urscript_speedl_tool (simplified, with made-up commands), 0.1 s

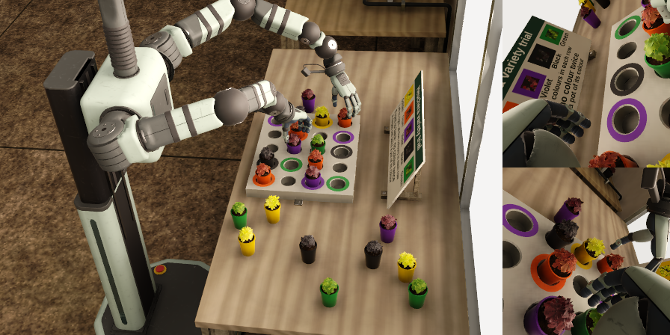R 33 1267 1630, 1 100 0, 67 0 74, 58, tips 13 4 105, 18 75 105, 3 74 105, -11 75 102. L 191 1271 1746, 0 100 0, -56 0 83, 65, tips 12 -1 105, 18 -78 105, 3 -78 106, -11 -78 102. Base. Camera 1370, -5 65 76, 100 8 0

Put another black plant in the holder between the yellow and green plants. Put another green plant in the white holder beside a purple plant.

right: speedl(in_tool([-0.178, -0.094, -0.128, 0.00, -0.01, 0.44]), a=5)
right: rq_move(71)
right: set_thumb([0.000, 0.000, 0.000])
right: set_index([0.000, 0.000, 0.000])
right: set_middle([0.000, 0.000, 0.000])
right: set_ring([0.000, 0.000, 0.000])
left: speedl(in_tool([0.172, -0.110, -0.084, 0.02, -0.01, 0.35]), a=5)
left: rq_move(48)
left: set_thumb([0.000, 0.000, 0.000])
left: set_index([0.000, 0.000, 0.000])
left: set_middle([0.000, 0.000, 0.000])
left: set_ring([0.000, 0.000, 0.000])
set_base([0.000, 0.000, 0.00])
